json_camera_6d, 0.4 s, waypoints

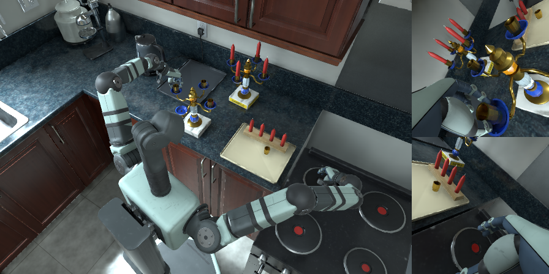R 479 185 1198, -23 55 80, 29 -75 59, 74, tips 12 -4 104, 20 83 105, 5 83 105, -8 34 55. L -148 -251 1431, 0 62 79, -90 35 -27, 10, tips 2 -23 104, 22 -53 106, 5 -38 58, -8 -35 52. Base. Camera 1212, -1 -62 -78
{"right": {"position": [0.479, 0.185, 1.198], "rotation": [-0.929, -0.371, -0.016, 0.289, -0.751, 0.594], "gripper": 0.074, "thumb": [0.012, -0.004, 0.104], "index": [0.020, 0.083, 0.105], "middle": [0.005, 0.083, 0.105], "ring": [-0.008, 0.034, 0.055]}, "left": {"position": [-0.148, -0.251, 1.431], "rotation": [0.442, 0.707, -0.553, -0.897, 0.350, -0.270], "gripper": 0.010, "thumb": [0.002, -0.023, 0.104], "index": [0.022, -0.053, 0.106], "middle": [0.005, -0.038, 0.058], "ring": [-0.008, -0.035, 0.052]}, "base": [0.000, 0.000, 0.000]}

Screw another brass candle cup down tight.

{"right": {"position": [0.479, 0.185, 1.199], "rotation": [-0.928, -0.372, -0.017, 0.290, -0.751, 0.594], "gripper": 0.074, "thumb": [0.012, -0.005, 0.105], "index": [0.020, 0.082, 0.105], "middle": [0.005, 0.083, 0.105], "ring": [-0.008, 0.034, 0.055]}, "left": {"position": [-0.147, -0.252, 1.432], "rotation": [0.441, 0.707, -0.553, -0.898, 0.349, -0.269], "gripper": 0.007, "thumb": [-0.006, -0.025, 0.104], "index": [0.029, -0.053, 0.106], "middle": [0.005, -0.038, 0.058], "ring": [-0.008, -0.035, 0.052]}, "base": [0.000, 0.000, 0.000]}
